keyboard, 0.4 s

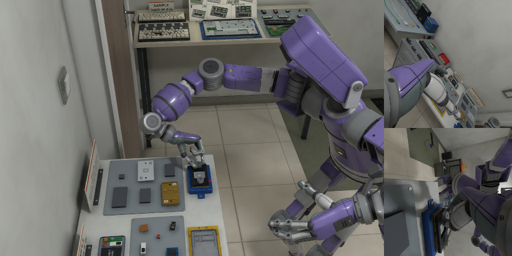R 15 981 1018, 41 71 -57, 84 -5 55, 6, tips 15 32 124, 16 64 125, 7 44 69, -10 40 61. L 207 687 581, -65 31 69, 62 -31 72, 96, tips 15 12 123, 21 -106 124, 4 -106 125, -13 -107 122. Base. Camera 1029, 0 63 78, 100 1 0

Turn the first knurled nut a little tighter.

R> w1 e5 x6 middle 0 0 -2 ring 0 1 -3
